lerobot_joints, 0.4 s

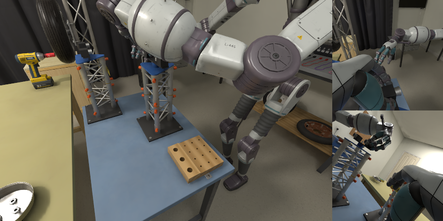R joints 3 55 8 98 118 -48 -69, 596 -443 965, 40 40 -83, 57 60 56, 113, tips 22 -8 153, 34 125 155, 9 127 154. L joints 72 10 -53 78 94 -89 -15, 619 -165 1085, -52 -5 -86, -12 99 2, 27, tips 22 -33 153, 34 -81 155, 9 -80 155. Torso joints 546. Base. Camera 797 528 1283, -29 -75 -60, -93 36 -1
{"right_j1.pos": 2.9, "right_j2.pos": 55.1, "right_j3.pos": 7.7, "right_j4.pos": 98.5, "right_j5.pos": 117.6, "right_j6.pos": -47.6, "right_j7.pos": -69.4, "right_grip.pos": 95, "right_thumb_x.pos": 21.5, "right_thumb_y.pos": -7.6, "right_thumb_z.pos": 152.8, "right_index_x.pos": 33.8, "right_index_y.pos": 125.0, "right_index_z.pos": 154.7, "right_middle_x.pos": 9.0, "right_middle_y.pos": 127.2, "right_middle_z.pos": 154.2, "left_j1.pos": 71.8, "left_j2.pos": 10.4, "left_j3.pos": -52.7, "left_j4.pos": 77.6, "left_j5.pos": 93.8, "left_j6.pos": -88.6, "left_j7.pos": -14.8, "left_grip.pos": 23, "left_thumb_x.pos": 22.2, "left_thumb_y.pos": -33.1, "left_thumb_z.pos": 153.3, "left_index_x.pos": 33.6, "left_index_y.pos": -80.5, "left_index_z.pos": 154.8, "left_middle_x.pos": 9.3, "left_middle_y.pos": -80.4, "left_middle_z.pos": 154.7, "t1.pos": 546.5, "forward.pos": 0.0, "left.pos": 0.0, "turn_left.pos": 0.0}

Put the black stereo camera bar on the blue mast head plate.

{"right_j1.pos": 5.5, "right_j2.pos": 55.6, "right_j3.pos": 3.9, "right_j4.pos": 95.6, "right_j5.pos": 116.0, "right_j6.pos": -51.3, "right_j7.pos": -71.4, "right_grip.pos": 68, "right_thumb_x.pos": 21.6, "right_thumb_y.pos": 11.1, "right_thumb_z.pos": 153.1, "right_index_x.pos": 33.7, "right_index_y.pos": 108.0, "right_index_z.pos": 154.9, "right_middle_x.pos": 8.9, "right_middle_y.pos": 109.9, "right_middle_z.pos": 154.2, "left_j1.pos": 71.8, "left_j2.pos": 10.4, "left_j3.pos": -52.7, "left_j4.pos": 77.5, "left_j5.pos": 93.8, "left_j6.pos": -88.7, "left_j7.pos": -14.7, "left_grip.pos": 26, "left_thumb_x.pos": 22.2, "left_thumb_y.pos": -31.1, "left_thumb_z.pos": 153.4, "left_index_x.pos": 34.0, "left_index_y.pos": -82.1, "left_index_z.pos": 154.6, "left_middle_x.pos": 9.6, "left_middle_y.pos": -82.5, "left_middle_z.pos": 154.5, "t1.pos": 546.5, "forward.pos": 0.0, "left.pos": 0.0, "turn_left.pos": 0.0}
